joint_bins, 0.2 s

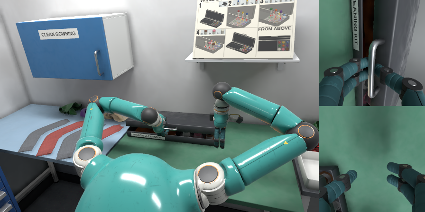R joints 141 91 -66 125 120 -104 -109, 397 -233 132, 9 0 -100, -100 1 -9, 49, tips 0 -34 146, 12 33 147, -12 33 147. L joints 137 58 -73 133 -113 98 103, 506 55 93, 72 -2 -69, 69 -1 72, 1, tips 0 9 145, 12 -8 146, -12 -9 145. Torso joints 266. Base. Camera -465 -302 698, 85 33 -42, 33 -94 -8

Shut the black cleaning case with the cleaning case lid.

128 128 128 128 128 128 128 101 128 128 128 128 128 128 128 128 128 125 127 127 130 125 128 131 0 128 128 128 128 128 128 128 128 128 128 128 128 128
